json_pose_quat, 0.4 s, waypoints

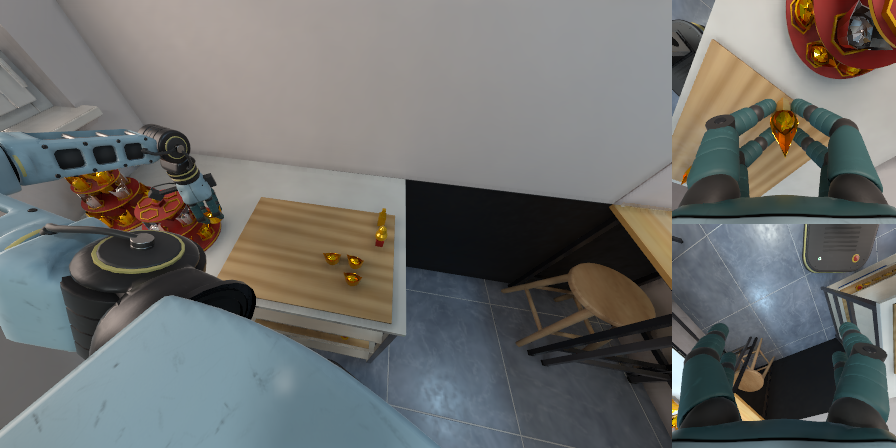R 299 -368 1062, 0 0 -100, 0 100 0, 112, tips 19 -66 131, 19 66 131, -19 66 131, -19 -66 131. L 241 567 915, 1 0 -100, 45 89 0, 14, tips 19 15 131, 19 -16 131, -19 -15 131, -19 16 130. Base. Head 36 52. Camera 112 44 1395, 50 36 -79, 59 -81 0
{"right": {"position": [0.299, -0.368, 1.062], "rotation": [0.002, 0.000, 1.000, 0.002], "gripper": 0.112, "thumb": [0.019, -0.066, 0.131], "index": [0.019, 0.066, 0.131], "middle": [-0.019, 0.066, 0.131], "ring": [-0.019, -0.066, 0.131]}, "left": {"position": [0.241, 0.567, 0.915], "rotation": [0.003, 0.231, 0.973, 0.001], "gripper": 0.014, "thumb": [0.019, 0.015, 0.131], "index": [0.019, -0.016, 0.131], "middle": [-0.019, -0.015, 0.131], "ring": [-0.019, 0.016, 0.130]}, "base": [0.000, 0.000, 0.000], "head": [0.627, 0.907]}

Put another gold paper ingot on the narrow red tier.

{"left": {"position": [0.195, 0.676, 0.986], "rotation": [0.001, -0.018, 1.000, 0.002], "gripper": 0.012, "thumb": [0.019, 0.013, 0.130], "index": [0.019, -0.014, 0.130], "middle": [-0.019, -0.013, 0.130], "ring": [-0.019, 0.014, 0.130]}, "head": [0.626, 0.908]}
